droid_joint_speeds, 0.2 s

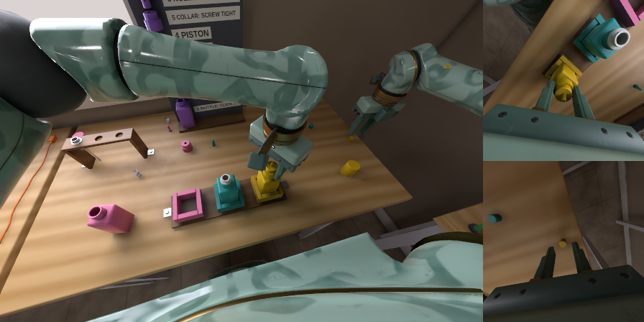R joints 74 80 -67 94 -128 106 -11, 445 -506 50, 0 1 -100, -15 -99 -1, 33. L joints 113 -12 -96 92 132 -97 71, 338 -139 118, 0 -1 -100, 87 49 0, 35. Torso joints 280. Base. Camera 159 -19 444, 55 -14 -82, -25 -97 0

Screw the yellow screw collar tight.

[-0.01, -0.01, -0.01, -0.01, 0.00, -0.02, 0.01, 0.70, -0.48, 0.05, 0.35, 0.02, -0.18, -0.61, -1.77, 0.77, 0.006, 0.000, 0.000, 0.00]
